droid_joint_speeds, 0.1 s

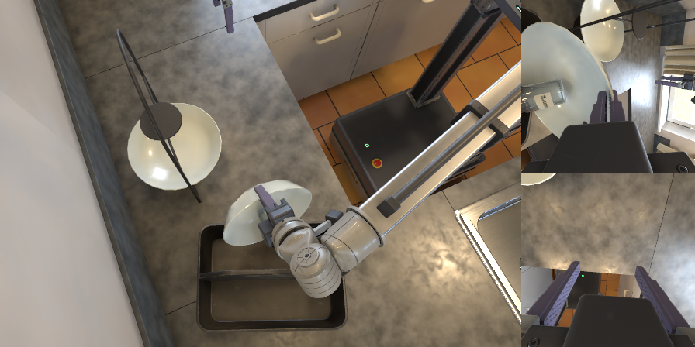R joints 8 142 168 0 -90 -8, 754 -270 283, 0 0 -100, 0 -100 0, 80. L joints 16 205 230 48 -100 -10, 865 223 364, 4 -75 -66, 2 -66 75, 3. Torso joints 942. Camera 943 418 1124, -12 -29 -95, -92 40 -1

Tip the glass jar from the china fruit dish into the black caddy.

[0.00, 0.000, 0.000, 0.00, 0.00, 0.00, 0.00, 0.15, 0.001, 0.000, 0.51, 0.13, 0.21, 1.00, 0.000]
